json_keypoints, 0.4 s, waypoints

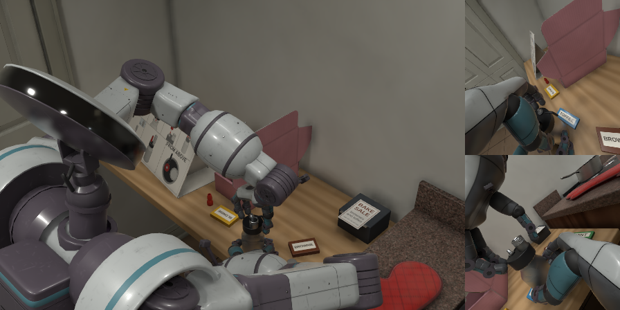R 585 104 68, 73 56 -38, 61 -79 -1, 59, tips 22 17 153, 30 97 155, 6 96 154. L 600 109 154, 2 0 -100, -11 -99 -1, 71, tips 22 -12 153, 34 -104 155, 9 -103 155. Base. Camera -280 -701 1299, 56 57 -60, 69 -72 -3
{"right": {"points": [497.3, 36.2, 113.5, 561.0, 135.4, 68.1, 609.4, 72.4, 67.7], "thumb": [21.6, 16.7, 153.3], "index": [29.6, 96.7, 154.7], "middle": [6.4, 96.4, 154.4]}, "left": {"points": [597.0, 108.3, 274.4, 594.8, 63.8, 154.1, 604.8, 153.8, 154.7], "thumb": [21.6, -12.5, 153.1], "index": [33.5, -103.5, 154.5], "middle": [9.0, -103.4, 154.6]}, "base": [0.0, 0.0, 0.000]}

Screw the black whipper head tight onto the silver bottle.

{"right": {"points": [496.5, 37.0, 113.7, 564.6, 130.5, 68.3, 604.1, 79.1, 68.0], "thumb": [24.8, 50.8, 146.3], "index": [28.9, 73.8, 150.5], "middle": [6.9, 84.1, 151.7]}, "left": {"points": [596.6, 108.5, 261.4, 593.1, 64.5, 141.0, 603.1, 154.6, 141.9], "thumb": [21.6, -12.6, 153.1], "middle": [9.0, -103.2, 154.6]}}
